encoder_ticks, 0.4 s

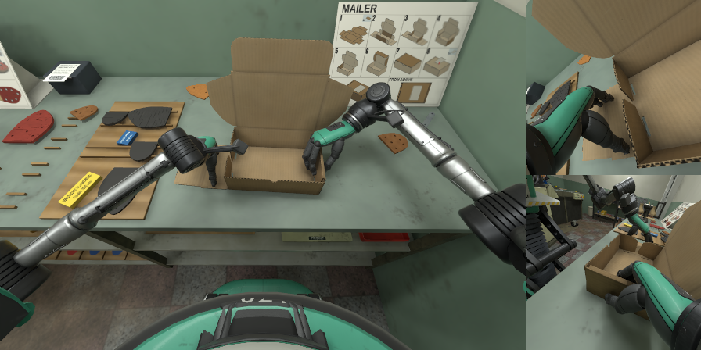R joints 49 36 -43 73 104 -97 -59, 433 -152 31, -46 14 -88, -3 99 17, 6, tips 18 39 124, 21 60 125, 4 60 125, -12 57 121, -28 57 109. L joints 29 41 -45 122 13 -85 60, 456 140 16, 1 -1 -100, -99 -12 -1, 94, tips 13 6 125, 21 -101 126, 5 -106 124, -12 -103 122, -28 -102 104. Torso joints 258. Base. Head 0 50. Camera 119 1 478, 55 0 -83, 0 -100 0
2605,2457,1558,2878,3234,945,1372,6,18,39,124,21,60,125,4,60,125,-12,57,121,-28,57,109,2374,2514,1540,3441,2201,1078,2729,94,13,6,125,21,-101,126,5,-106,124,-12,-103,122,-28,-102,104,258,0,0,2048,2048,2620

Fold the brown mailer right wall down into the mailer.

2634,2422,1541,2770,3226,901,1315,0,16,49,121,21,54,123,4,59,124,-12,56,121,-27,57,109,2379,2479,1520,3434,2169,1030,2760,73,15,-4,127,21,-96,127,4,-100,125,-12,-103,122,-28,-102,104,257,0,0,2048,2047,2620
